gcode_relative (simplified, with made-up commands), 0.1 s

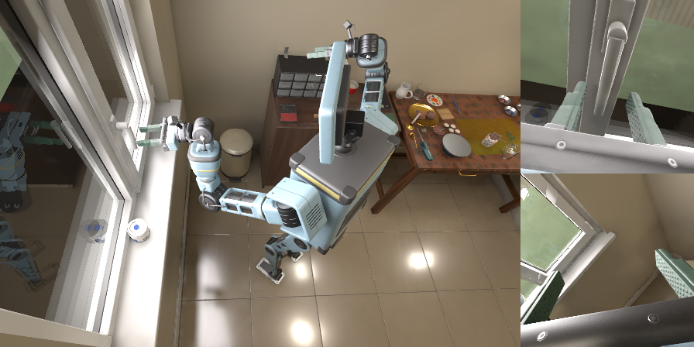R 344 -264 1440, 82 37 -43, 22 -91 -36, 110. L 519 453 1361, 69 70 -18, 71 -70 -2, 48. Camera -146 733 2219, 28 -45 -85, -74 -66 11

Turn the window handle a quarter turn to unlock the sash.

T2 G91 G1 X6.5 Y9.1 Z-7.2 A0.0 B0.0 C0.0 S41.1
